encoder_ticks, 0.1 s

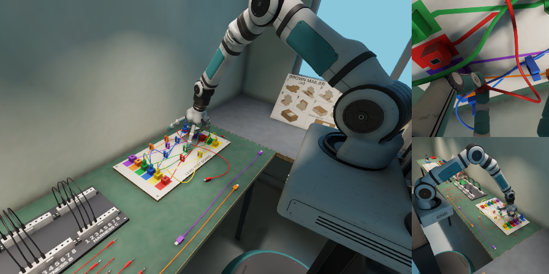R joints 21 54 91 5 20 -32, 658 -219 821, 25 -6 -97, 96 13 24, 77, tips 0 -5 145, 111 -36 129, 69 94 130, -8 15 151, -110 -36 130. Torso joints 735. Base. Camera 162 532 1367, 41 -74 -54, -85 -52 7
2286,2666,3083,2109,2276,1678,77,0,-5,145,111,-36,129,69,94,130,-8,15,151,-110,-36,130,735,0,0,2048

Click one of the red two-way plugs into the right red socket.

2286,2667,3083,2110,2277,1677,62,0,-6,145,112,-36,129,69,95,129,-6,13,150,-111,-36,129,735,0,0,2048
